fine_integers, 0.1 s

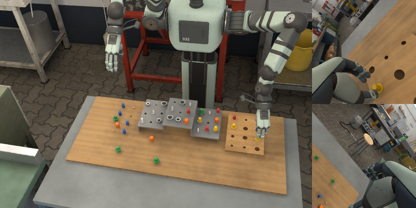R 503 -249 1254, 0 0 -100, 100 0 0, 81, tips 13 -10 103, 18 89 104, 3 90 105, -11 90 102. L 495 348 921, 0 -1 -100, -98 -18 0, 25, tips 13 -20 105, 20 -58 106, 5 -58 105, -8 -34 55. Base. Camera 1514 213 2103, -67 -21 -71, -23 97 -7
50299,-24936,125385,22213,22212,-27,8060,1252,-1034,10329,1775,8898,10428,330,8962,10529,-1055,8989,10218,49479,34765,92114,24134,-20036,109,2526,1258,-2006,10463,1965,-5813,10563,545,-5772,10524,-826,-3399,5516,0,0,0

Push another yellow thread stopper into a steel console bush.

50340,-25040,125336,22227,22223,-13,8060,1251,-1032,10330,1776,8897,10428,329,8961,10529,-1056,8988,10219,49698,35180,91543,24099,-20180,69,2538,1268,-1993,10464,1967,-5806,10565,549,-5786,10530,-824,-3412,5490,-6,4,2
